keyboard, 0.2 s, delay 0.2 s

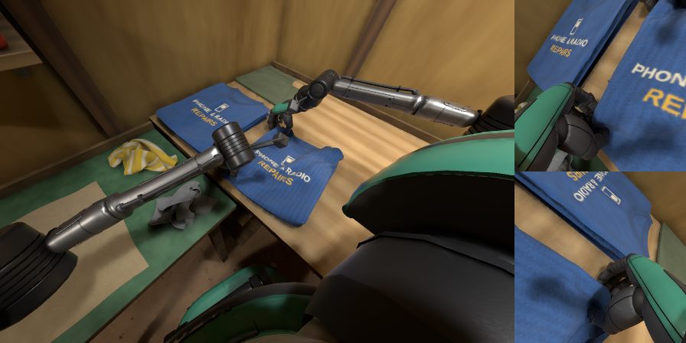R 116 409 480, 8 99 -6, -73 10 68, 29, tips 15 26 124, 21 70 125, 4 70 125, -13 71 122, -28 73 109. L -38 410 295, 2 100 -5, 34 -6 -94, 11, tips 15 -38 121, 21 -61 123, 4 -66 124, -12 -64 122, -27 -66 109. Base. Head -32 46. Camera 1247, 7 81 59, 100 -9 0

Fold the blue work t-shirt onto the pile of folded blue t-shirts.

R> x7 thumb 0 5 -1 index 0 -2 -1 little 0 -1 0 L> z11 thumb 0 6 1 index 0 -6 1 middle 0 -1 1 ring 0 -5 0 little 0 -5 0
